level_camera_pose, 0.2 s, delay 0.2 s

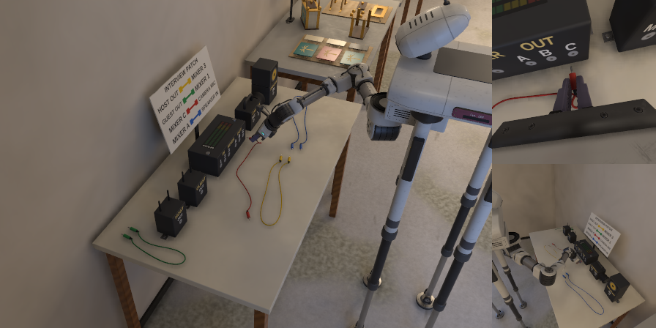R 35 1311 1701, -56 79 25, 39 -1 92, 11. Base. Camera 1361, 0 65 76, 100 0 0
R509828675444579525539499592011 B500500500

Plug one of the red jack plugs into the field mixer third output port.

R508828676444579525539499592001
